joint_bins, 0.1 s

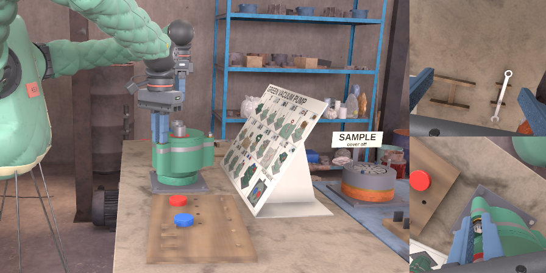R joints -39 123 40 138 104 -69 18, 522 -269 147, 1 0 -100, -74 67 -1, 12. L joints 99 46 -85 126 -79 96 -96, 592 120 207, 0 0 -100, -6 100 0, 110. Torso joints 548. Camera 508 -1324 389, 12 97 -22, 99 -11 3

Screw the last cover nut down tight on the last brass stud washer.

131 130 125 128 130 131 163 0 128 128 128 128 128 128 128 255 127
